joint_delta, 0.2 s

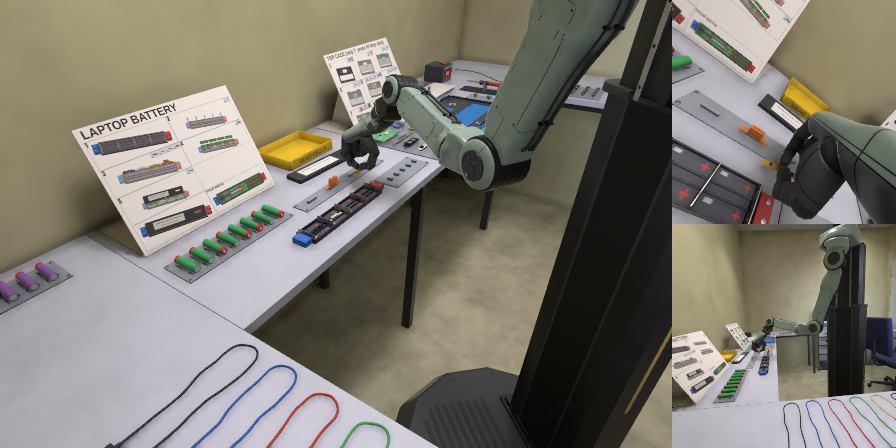R joints 76 13 91 12 -71 -26, 273 -537 810, -6 0 -100, 63 -78 -4, 0, tips 22 44 129, 25 65 131, 8 54 76, -13 50 68. Torso joints 673. Base. Camera 509 555 1334, -13 -84 -54, -99 16 -2

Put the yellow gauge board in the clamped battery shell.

R445447573456473558501t501504497i501495498m500500500r499502499 B500500500
